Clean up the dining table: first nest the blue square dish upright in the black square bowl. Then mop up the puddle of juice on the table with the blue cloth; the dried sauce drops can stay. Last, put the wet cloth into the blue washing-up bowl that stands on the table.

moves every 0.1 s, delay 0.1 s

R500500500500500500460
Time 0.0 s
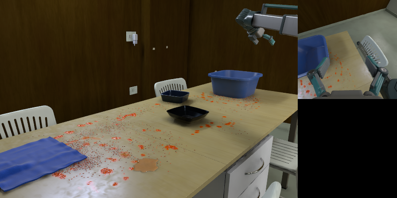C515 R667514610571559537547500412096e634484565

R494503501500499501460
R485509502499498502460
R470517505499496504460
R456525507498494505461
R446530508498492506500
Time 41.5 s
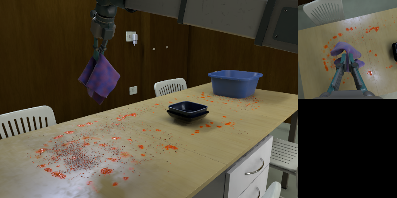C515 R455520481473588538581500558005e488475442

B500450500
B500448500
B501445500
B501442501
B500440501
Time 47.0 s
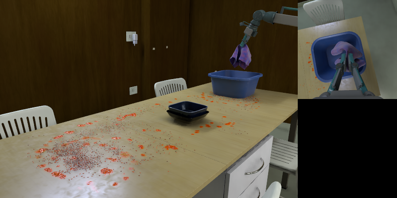C515 R673520713472588538580500559005e708475676

hold
hold
hold
hold
hold
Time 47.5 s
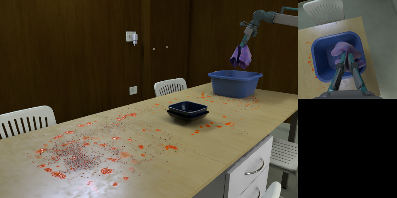C515 R673520713472588538580500559005e708475676

hold
hold
hold
hold
hold
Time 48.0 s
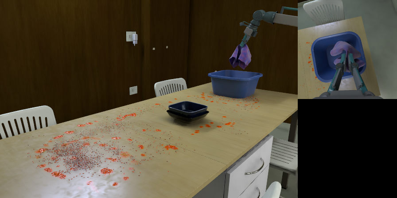C515 R673520713472588538580500559005e708475676

hold
hold
hold
hold
hold
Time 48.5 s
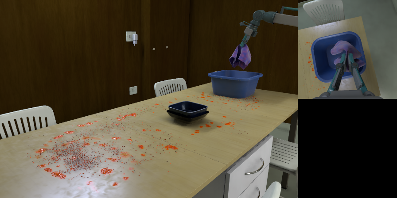C515 R673520713472588538580500559005e708475676

hold
hold
hold
hold
hold
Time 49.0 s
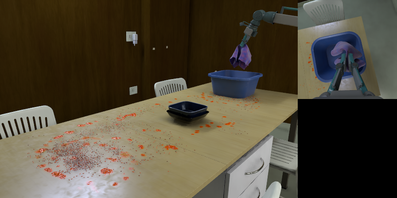C515 R673520713472588538580500559005e708475676

hold
hold
hold
hold
hold
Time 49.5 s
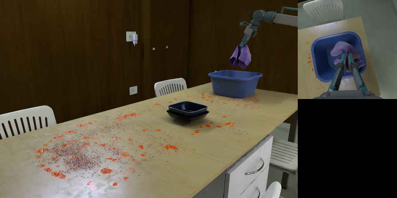C515 R673520713472588538580500559005e708475676

hold
hold
hold
hold
hold
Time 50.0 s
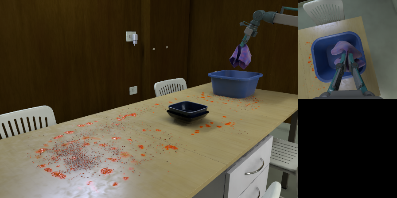C515 R673520713472588538580500559005e708475676

hold
hold
hold
hold
hold
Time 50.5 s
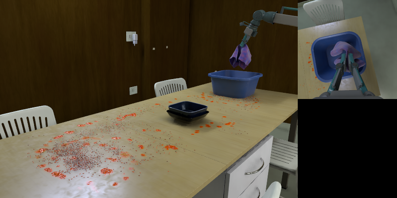C515 R673520713472588538580500559005e708475676

hold
hold
hold
hold
hold
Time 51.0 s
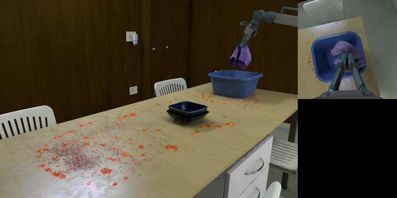C515 R673520713472588538580500559005e708475676

hold
hold
hold
hold
hold
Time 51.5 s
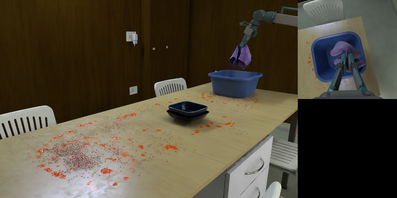C515 R673520713472588538580500559005e708475676

hold
hold
hold
hold
hold
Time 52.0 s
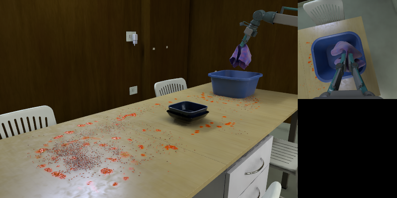C515 R673520713472588538580500559005e708475676

hold
hold
hold
hold
hold
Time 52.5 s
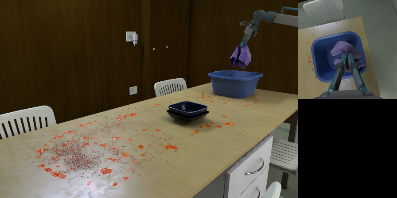C515 R673520713472588538580500559005e708475676

hold
hold
hold
hold
R501511501500500499500
